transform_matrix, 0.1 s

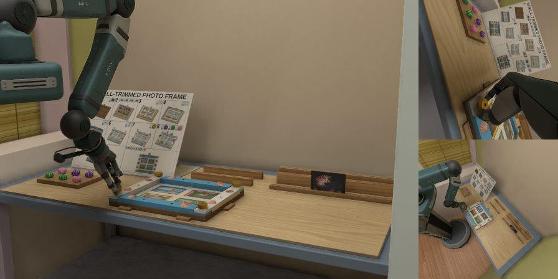R 341 93 862, 27 -26 -93, 69 72 0, 12, tips 16 27 124, 15 64 125, 7 44 65. Base. Camera -268 -1136 1259, 60 78 -19, 79 -61 -1
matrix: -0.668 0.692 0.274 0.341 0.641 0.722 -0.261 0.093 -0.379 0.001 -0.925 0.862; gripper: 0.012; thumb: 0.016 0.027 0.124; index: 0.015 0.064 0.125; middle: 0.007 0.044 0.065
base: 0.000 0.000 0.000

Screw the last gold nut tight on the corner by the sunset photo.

matrix: -0.668 0.692 0.274 0.341 0.641 0.722 -0.260 0.092 -0.378 0.002 -0.926 0.858; gripper: 0.000; thumb: 0.016 0.033 0.123; index: 0.016 0.058 0.124
